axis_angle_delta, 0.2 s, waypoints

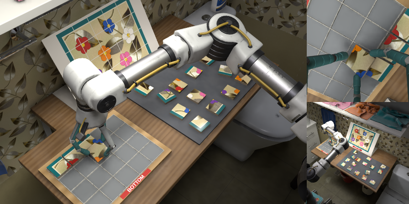R 635 20 50, 0 0 -100, 99 -13 0, 52, tips 0 -29 199, 31 16 200, -31 15 199. Base. Camera 204 388 859, 36 -56 -74, -84 -55 1

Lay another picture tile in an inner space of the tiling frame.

position: 0.0 -0.1 -0.8; rotation: 0.15 0.99 0.00 5.6; gripper: 3.7; thumb: 0.0 0.0 0.0; index: -0.6 -0.1 -0.1; middle: 0.7 -0.1 -0.1
base: 0.0 0.0 0.0
